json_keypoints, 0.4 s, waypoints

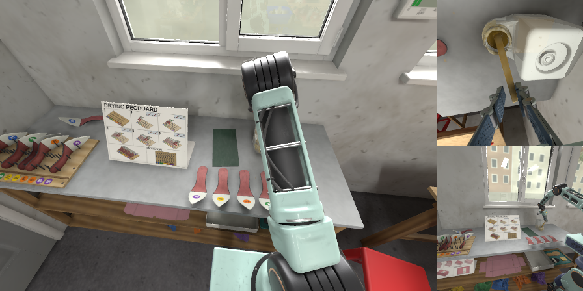R 664 -87 163, 8 -48 -87, 99 15 1, 24. Base. Head 6 49. Camera -2 143 763, 66 7 -75, 10 -99 0
{"arm": {"points": [654.3, -29.8, 267.7, 642.2, -90.8, 162.8, 685.7, -84.1, 163.1]}, "base": [0.0, 0.0, 0.000], "head": [0.101, 0.852]}

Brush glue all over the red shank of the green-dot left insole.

{"arm": {"points": [653.7, -29.5, 299.1, 629.9, -84.8, 190.1, 695.3, -74.7, 190.8]}, "base": [0.0, 0.1, 0.000], "head": [0.098, 0.850]}
